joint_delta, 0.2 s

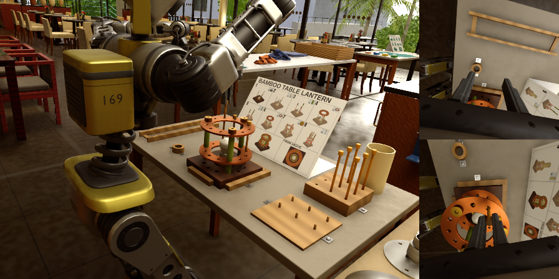R joints 124 -6 -119 85 -51 67 152, 399 75 996, 2 -1 -100, 98 20 2, 12. L joints 109 75 -98 124 -80 95 -40, 346 300 1002, 1 0 -100, 100 1 1, 51. Torso joints 395. Base. Camera -325 -745 1297, 58 72 -38, 79 -61 7

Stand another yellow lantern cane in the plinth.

R470487473512476456516488 B500500500
